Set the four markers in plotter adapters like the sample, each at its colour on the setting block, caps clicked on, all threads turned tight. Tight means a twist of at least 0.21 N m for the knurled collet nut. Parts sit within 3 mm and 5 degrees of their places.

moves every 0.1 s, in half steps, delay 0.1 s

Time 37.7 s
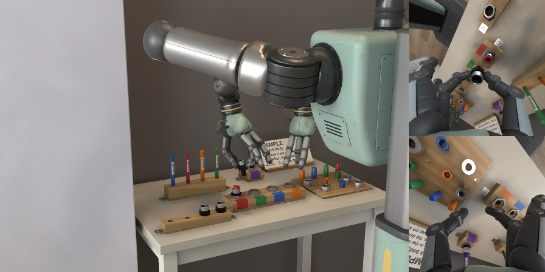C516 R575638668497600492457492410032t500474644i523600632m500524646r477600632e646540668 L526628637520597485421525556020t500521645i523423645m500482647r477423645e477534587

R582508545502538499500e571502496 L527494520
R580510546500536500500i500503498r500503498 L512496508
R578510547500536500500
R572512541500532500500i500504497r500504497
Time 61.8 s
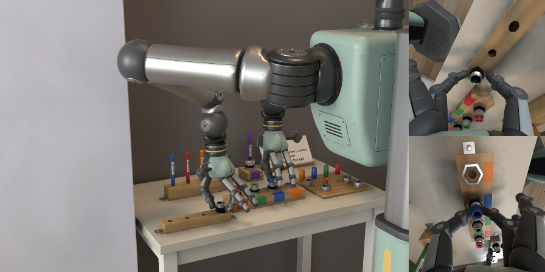C516 R548644647499599488542490410012t500484644i523578645m500514646r477578645e616541661 L507651611506600495419508558032t500526645i523397629m500476646r477397629e463543565

Rt500499500m500500499 Lt500495500m500505500
Rt500498500m500501500 Lt500495500m500505500
Rt500494500i500502499m500505500r500502499 Lt500498500m500500501
Rt500490500i500513493m500510500r500513493 L502496499t500496499i500501501m500506498r500501501
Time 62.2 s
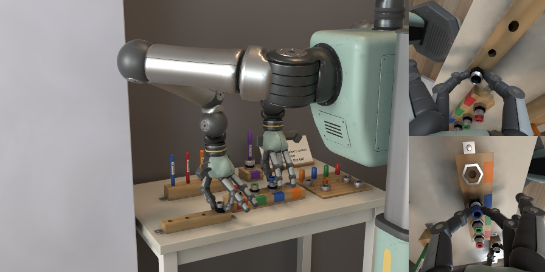C516 R548644647499599488542490410015t500482644i523578645m500515646r477578645e616541661 L507651611506600495419508558023t500521645i523397629m500480647r477397629e463543565

Rt500490500i500514492m500508500r500514492 L502488499t500493497i500506505m500513495r500506505
R502496499t500495500i500516490r500514492 L502478499t500490496m500518493e503486501
R502486499t500499500i500513491r500513491 L504468499t500490496i500506505m500516494r500506505e502478499
R507474502i500510493r500511492 L506458500t500489496i500506505m500516494r500506505
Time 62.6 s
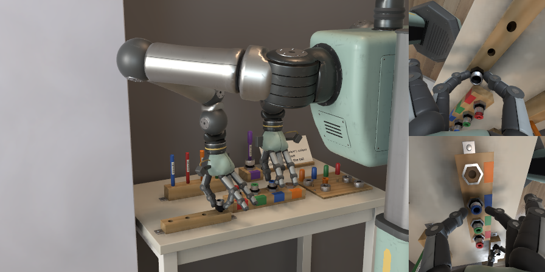C516 R548644647499599488542490410033t500473645i523591638m500523647r477591638e616541661 L507648611506600495419508558021t500520645i523401632m500481646r477401632e463542564

R526462511500494500500i500507494 L520448514499500498500i500506505r500506505
R551458525502486499500r500504496 L540444532496500495500i500507505r500507505
R573476540504482499500e552464512 L559454548496500495500i500507504r500507504
R588498550503482497500i500504496r500501499e562478515 L569466557496500495500
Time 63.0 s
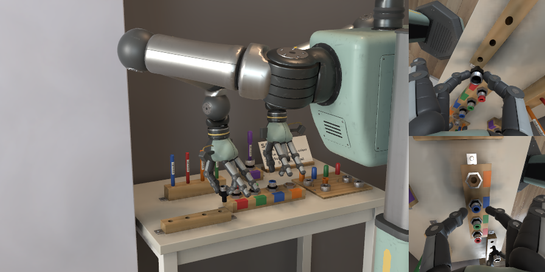C516 R553637650500599489547490412033t500474645i523600632m500524647r477602630e622536663 L512638614508600495419510558020t500520645i523408638m500481646r477408638e464536567

R590508551501482497500i500504496e566490515 L572474558495500493500i500505503r500505503
R593514552501480497500i500504496r500503498 L575478561495500493500i500507504r500507504
R590518551504480499500r500504497 L575482561495498493500
R589522547504482499500r500502498 L574484559495498493500e560496571
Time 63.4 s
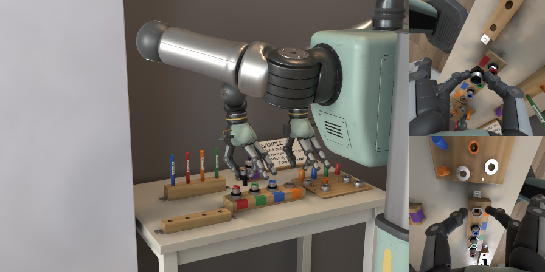C516 R573638661503600491559491420033t500474645i523599633m500524647r477600631e637532666 L527632627513599491420515558020t500520645i523415642m500481646r477415642e473534582

R579520542503484497500 L574486559495500493500
R565516535501486497500i500504496r500501499 L575488561498500494500
R546512525502490499500 L574490559498500494500
R529506514502494499500 L571490556497500493500
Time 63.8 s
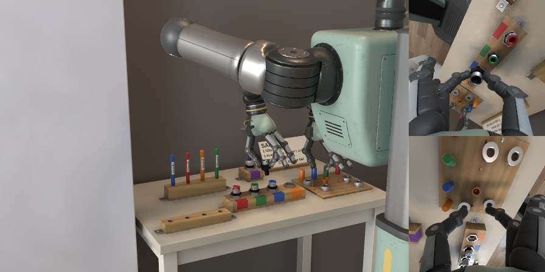C516 R591643672505600493569492428033t500474645i523598633m500524647r477601631e651533667 L546629643518598487420522556020t500520645i523419644m500481646r477419644e490534600

R516502507 L563490551498500494500
Ri500504496 L549492539499500496500
L534494527499500496500
L522496517
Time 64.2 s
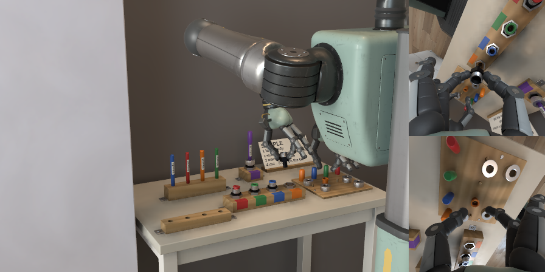C516 R594644673505600494570492429033t500474645i523598633m500524647r477601630e652533667 L557627652521597485421526556020t500520645i523419644m500481646r477419644e500535607

L511496506
Ri500504496
L499498498
hold
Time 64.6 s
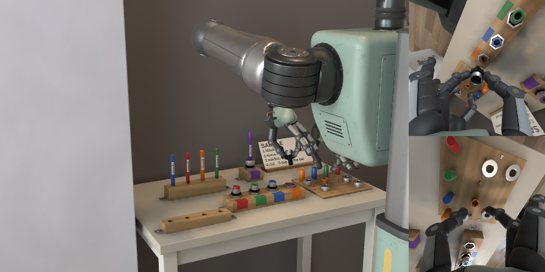C516 R594644673505600494570492429033t500474645i523598634m500524647r477601630e652533667 L561627655522596484422527556020t500520645i523419644m500481646r477419644e503535609

hold
Ri500504496
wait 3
R499512498i500504497 L499512496
R499528498 L499528496
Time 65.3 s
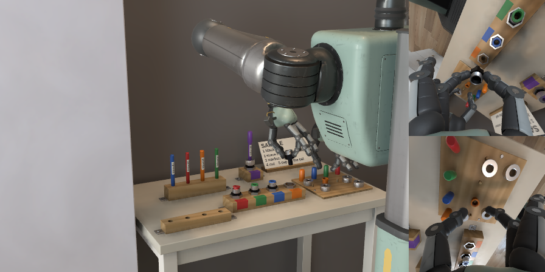C516 R594644673505600494570492429033t500474645i523597634m500524647r477601630e652533667 L561627655522596485422527556020t500520645i523419644m500481646r477419644e503535609

R501538497 L499540496e507520506
R501540497i500504496 L500548496503498501500e504524505
R500534496 L502548495e504528505
R499522496i500504497e486510501 L500542494
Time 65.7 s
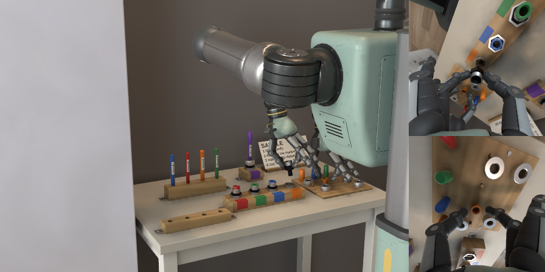C516 R594653673506600494570492429033t500474645i523600632m500524647r477601630e650538668 L561637655521597485421526555020t500520645i523419644m500481646r477419644e504539609

R499510498i500503498e487504501 L500532496
Ri500504497 L499522496501498502500
L499514498
Rt500501501 L499508498
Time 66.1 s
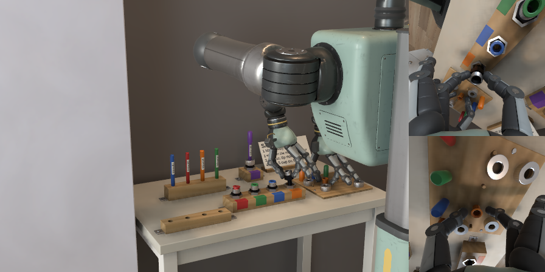C516 R594655673505600494570492429032t500474644i523602630m500524647r477601630e649539668 L561644654521597486420525555020t500520645i523419644m500481646r477419644e504543610

L496504501
L494502500503500501500
L500504496508500510500
L508506493513500516500
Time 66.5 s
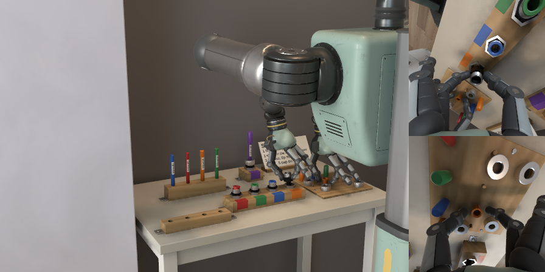C516 R594655673505600494570492429032t500474645i523603629m500524647r477601630e649539668 L560645655520597487420523555020t500520645i523419644m500481646r477419644e505544610

L507502495510500513500
hold
hold
hold
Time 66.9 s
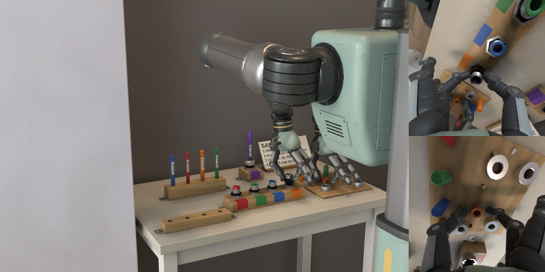C516 R594655673505600494570492429032t500474645i523603629m500524647r477601630e649539668 L561646654512599492419514556020t500520645i523419644m500481646r477419644e506543611

hold
hold
Rt500500499 L498500494
hold
hold
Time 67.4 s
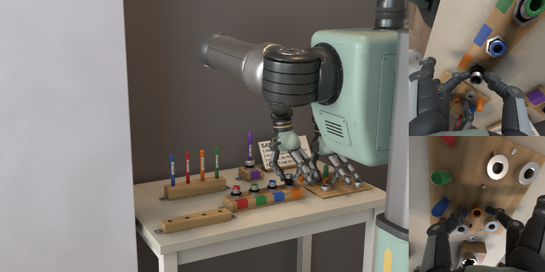C516 R594655673505600494570492429032t500475645i523603629m500524647r477601630e649539668 L561646654512599492419514556020t500520645i523419644m500481646r477419644e506543611

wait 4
Rt500500501
hold
hold
L503502497505500507500
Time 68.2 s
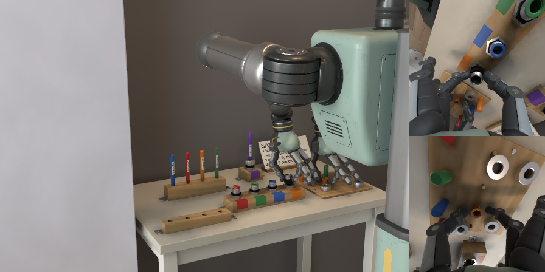C516 R594655673505600494570492429032t500475645i523603629m500524647r477601630e649539668 L561646654512599492419514556020t500520645i523419644m500481646r477419644e506543611

Rt500499500 L506506493510500513500
L506508493509500512500
L502508495
L499506496501500502500
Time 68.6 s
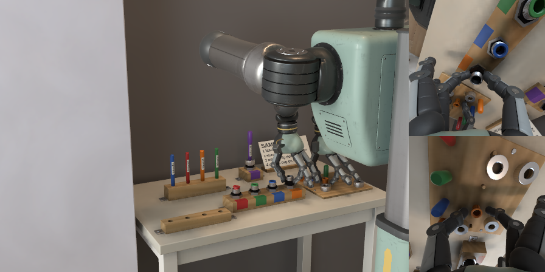C516 R594655673505600494570492429032t500475645i523603629m500524647r477601630e649539668 L562647654505600497418506557020t500520645i523419644m500481646r477419644e508543612

hold
hold
hold
Rt500503500m500497500 Lt500495498i500501500m500508497r500501500
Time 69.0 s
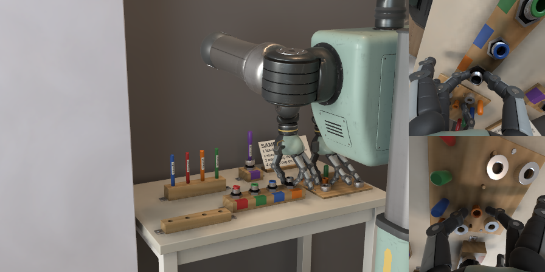C516 R594655673505600494570492429032t500475645i523603629m500524647r477601630e649539668 L562648653505600497418505557020t500520645i523419644m500481646r477419644e509543612

Rt500505500m500495500 L499498498500502500500t500499500i500501500m500501500r500501500
Lt500501500i500499500m500499500r500499500
Rt500505500m500495500 Li500499500r500499500
Rt500505500m500495500 Lt500501500m500500499
Rm500495500 Lt500501500m500499500
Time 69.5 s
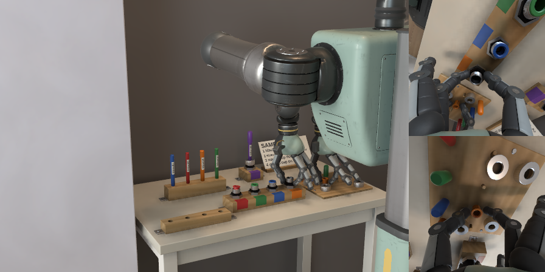C516 R594655673505600494570492429023t500479645i523603629m500519647r477601630e649539668 L562648654504600497418505557024t500521645i523419644m500479647r477419644e509543612

Rt500505500m500495500 Lt500504500m500497500
Rt500504500m500495500
Rt500501500m500499500 L499488496i500495497r500495497
R501496497t500503499i500498502m500493497r500500499 L497474497i500488493r500488493
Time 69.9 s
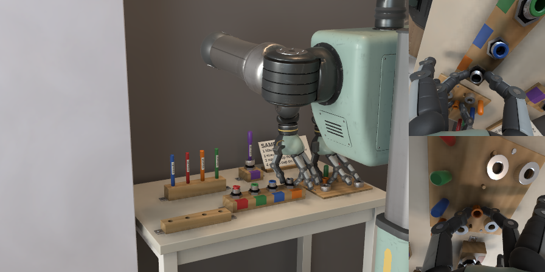C516 R594655673505600494570492429014t500483645i523603629m500515647r477601630e649539668 L562648654504600497418505557029t500524645i523419644m500477646r477419644e509543612

R501480497t500507497i500494505m500487494r500497502 L478456498502506499500i500484489r500484489
R496458495502502499500t500510496m500483493r500494505 L455444500500512500500i500485489r500485489
R480440486502510499500i500494505m500485494r500494505 L432446503500514500500i500491493r500491493
R463432476500516500500t500510496i500494505m500485494r500495503 L415452503500516500500i500493495r500493495
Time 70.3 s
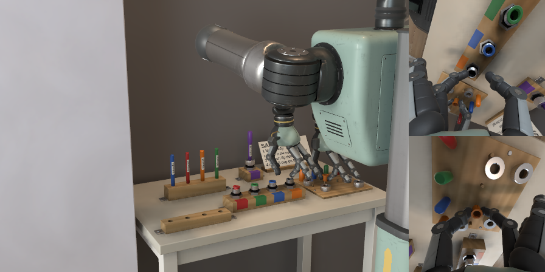C516 R594651673505600494570492429012t500484645i523599633m500513646r477596635e650536668 L557640654504600497421505561031t500525645i523405635m500476646r477405635e505538610

R442444460499520498500i500494505r500496502 L407462504500518500500
R425454452499524498500i500493505r500497502 L405466505500518500500i500498498r500498498
R417466446500524500500r500493504 L403468503500518500500e466470468
R419474446500522500500 L403470503500518500500i500498498r500498498
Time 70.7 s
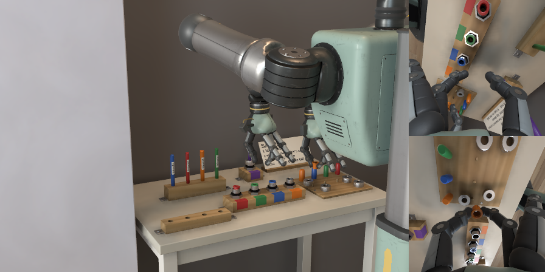C516 R582639666505600494558492419011t500484644i523592638m500513646r477590639e643531666 L537631655504600497430505571031t500525645i523399631m500476646r477399631e494531602

R429480450500520500500i500496502r500495503e433500487 L403470505501518502500i500496497r500496497
R442486460500516500500i500496502r500496502e446496487 L405472505499518503500
R457490472501512502500i500496502r500496502 L403472505501518502500i500498498r500498498
R474492482501508502500i500495503r500497501 L405474505500518500500
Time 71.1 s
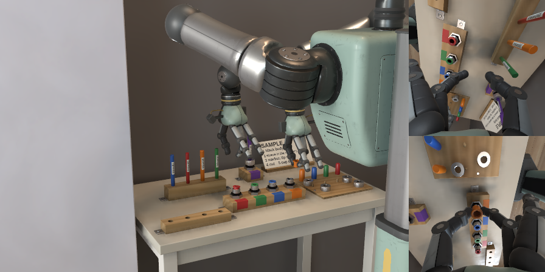C516 R566634655504600493545492411011t500484644i523586641m500513646r477584643e630531664 L516625656503600496440505580031t500525645i523398630m500476646r477398630e488525595

R487496490 L405474505500518500500
Ri500496502r500498501 L408476506501516502500
Ri500498501r500497501 L420480503501514502500
R504498499 L434482502499512503500
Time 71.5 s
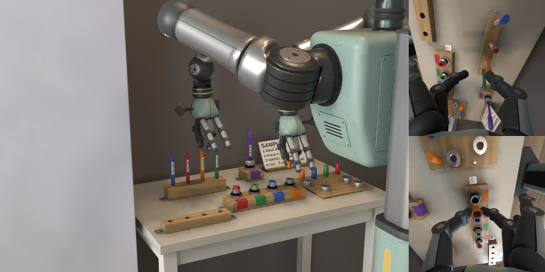C516 R562634653503600493542492410011t500484644i523582644m500513646r477580644e627531663 L495620658503600496451505587031t500525645i523397629m500476646r477397629e484522590

L453486501499510503500
L470490501500506500500
L487494501
hold
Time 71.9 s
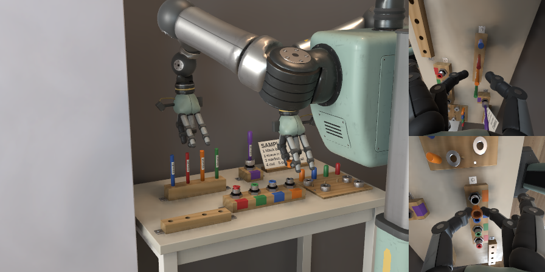C516 R562634653503600493542492410011t500484644i523581644m500513646r477577645e627531663 L483617658503600496458505591031t500525645i523397629m500476646r477397629e484521590

L503498497501500502500
hold
hold
hold
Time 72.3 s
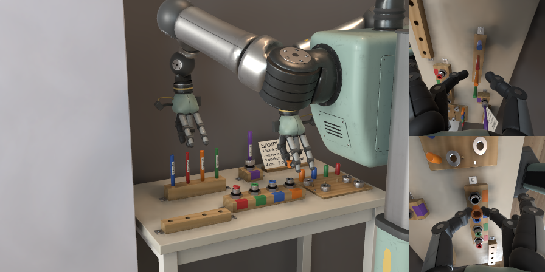C516 R562634653503600493542492410011t500484644i523581644m500513646r477577645e627531663 L482617658502600496458505591031t500525645i523397629m500476646r477397629e484521590

hold
L504498499
R504500500
L504498499
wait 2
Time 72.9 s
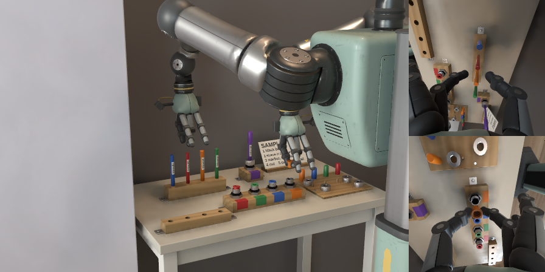C516 R562634653503600493542492410011t500484644i523581644m500513646r477577645e627531663 L483617658502600496458505591031t500525645i523397629m500476646r477397629e484521590

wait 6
R501514497498500501500 L504514499t500497500m500503500e505506509
R501532497496500501500 L504528500t500497499i500501501m500504499r500501501
R502538499496500501500 L504538500t500494498i500504503m500509497r500504503
R500536500 L503540501t500498500i500499500m500501500r500499500
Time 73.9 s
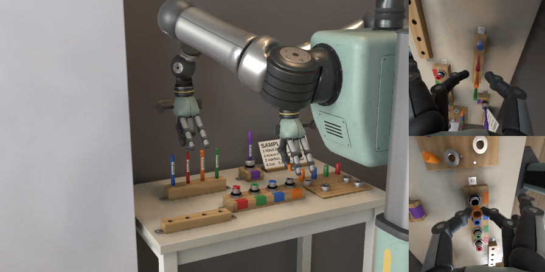C516 R562637653503600492542491410011t500484644i523581644m500513646r477577645e627533664 L483620659502600496458505591028t500524645i523398629m500478646r477398629e484522591

R501528497499500503500 L502532499t500497500i500501500m500503500r500501500e498534511
R503520497 L504522499t500501501i500498498m500497502r500497498e497530510
R502508499 L503510497e500516506
Le502510506
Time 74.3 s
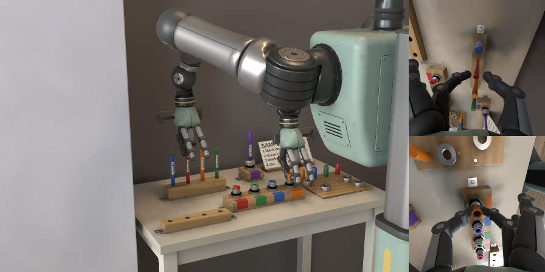C516 R562644653502599490542490410011t500484644i523581644m500513646r477577645e627538664 L483628659502600496458505591021t500521644i523399630m500482646r477399630e483528592

L501498497
Li500499500
hold
hold
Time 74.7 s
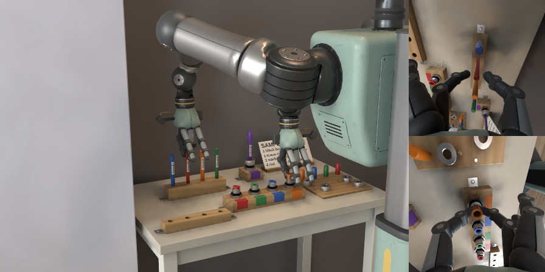C516 R562644653502600490542490410011t500484644i523581644m500513646r477577645e627538664 L483628659502600496458505591024t500522645i523398629m500480647r477398629e483528592

hold
Rt500505498m500492497 L502498499500502500500t500497500m500504500
Rt500501500m500499500 Lt500495500m500505500
Rt500499500m500501500 L501498497m500505500
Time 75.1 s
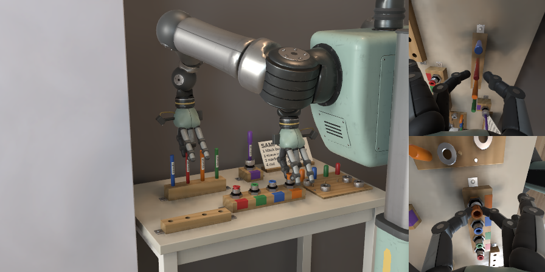C516 R562644653502600490542490410012t500484644i523581644m500513646r477577645e627538664 L483628659502600496459505591022t500521645i523397629m500481647r477398630e483528592

Lt500495500m500505500
Rt500499500m500500499 Lt500495500m500505500
Rt500498500m500501500 Lm500505500
Rt500494500i500501499m500505500r500502499 Lt500495500m500506500
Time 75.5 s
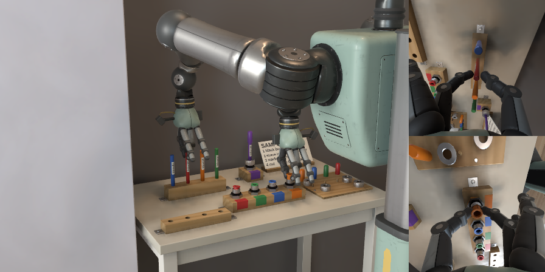C516 R562644653502600490542490410015t500483644i523581644m500515646r477577645e627538664 L483628659502600496459505591010t500515645i523397629m500487647r477398630e483528592

Rt500489500i500511493m500510500r500512494 L502494499t500498500m500503500
Rt500485500i500514492m500512500r500517491 L502480499t500497499i500501501m500506497r500501500
R501496497t500490500i500513491m500510500r500514492 L501464497t500493497i500504503m500512494r500503503
R501486497t500495500i500512491r500513491 L503448497t500490495i500507506m500517492r500506505
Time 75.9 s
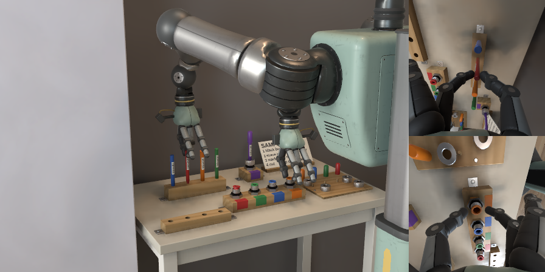C516 R562644653502599490542490410036t500472645i523592638m500525646r477590639e627538664 L483625659502600496459505591007t500514645i523398630m500489647r477399631e483528592

R504474499500498500500t500499500i500509493r500510492 L506440493m500515493r500507505
R508466503502488499500 L524442469t500489496i500506505m500516493r500507505
R512466508503476501500i500503497 L544448442t500490496i500506505r500507505
R520474518503468501500r500502498 L566460432i500506505r500507504
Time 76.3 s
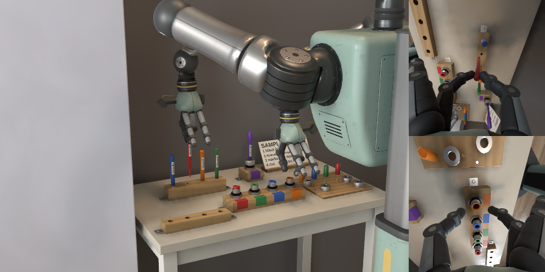C516 R563639654502600491548491413042t500469645i523602630m500529646r477601631e627535664 L486614655502600496459504591005t500513644i523405636m500490646r477407637e482521588

R528486528503466501500i500501499 L580472435r500507504e485476467
R534500532503466501500i500504496 L592486443i500503502r500506504e499474481
R535508536503464501500i500504496 L596496450r500507504e510474494
R535514534503464501500 L588502457e512484504
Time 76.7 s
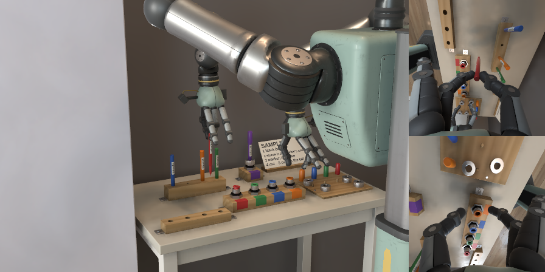C516 R569637660503600494569493428042t500469645i523600631m500529646r477602629e632530664 L504609641502600496459504591005t500513644i523412641m500490646r477415642e478514578

R534516532503466503500i500502498 L577504466i500499499r500502501
R531516531503466503500 L554504475r500501500
R529518530503466501500 L535504484
R527516526503470501500 L516502492
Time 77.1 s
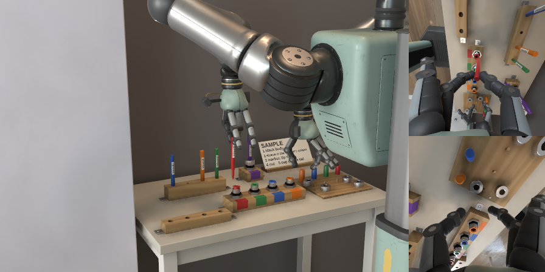C516 R576641668503600497586496449042t500469645i523599632m500529646r477602629e637530665 L519610635502600496459504591005t500513644i523415642m500490646r477419644e480512579

R523514521503476501500 Lr500503501
R517508515503482501500
R510504509503490501500
R505502502
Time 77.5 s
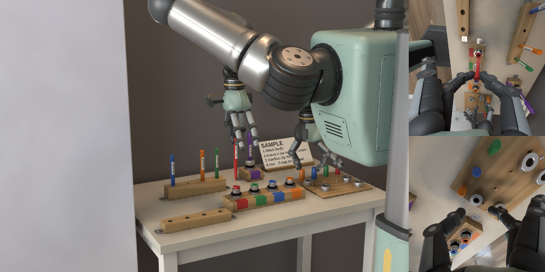C516 R580644672503600499593497464042t500469645i523599632m500529646r477602629e639530666 L520610634502600496459505591005t500513644i523416643m500490646r477422645e480513579

R504500499500498500500 L502498499
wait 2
L501498497
hold
R499498498
